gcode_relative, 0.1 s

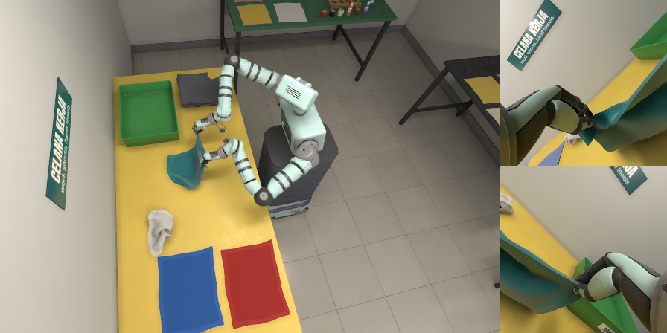R 604 -100 175, 35 -2 -94, 93 -6 35, 0, tips 13 32 104, 19 41 105, 3 40 106. L 602 105 176, 43 3 -90, -90 -6 -43, 0, tips 11 -34 104, 18 -45 104, 3 -44 107. Base. Camera 671 890 1532, -20 -46 -87, -97 24 9

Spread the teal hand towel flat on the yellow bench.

T1 G91 G1 X-2.2 Y0.1 Z-2.3 A-0.1 B0.3 C0.0 S0.3
T2 G91 G1 X-1.7 Y0.1 Z-1.8 A0.1 B0.1 C0.0 S0.0
